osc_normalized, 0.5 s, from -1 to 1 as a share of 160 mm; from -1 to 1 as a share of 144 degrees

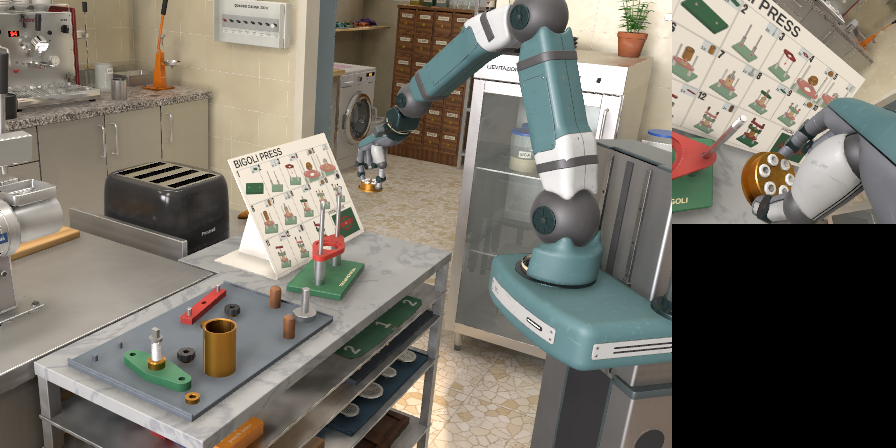R 245 -503 233, -1 0 -100, 33 -95 0, 28, tips 15 17 124, 16 75 125, 6 45 64. Base. Camera 754 991 670, -26 -91 -33, -96 26 6

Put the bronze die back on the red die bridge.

[0.534, 0.177, 0.024, 0.001, 0.001, 0.065, 0.74, 0.000, 0.000, 0.000, 0.000, 0.000, 0.000, 0.000, 0.000, 0.000, 0.000, 0.000, 0.000]
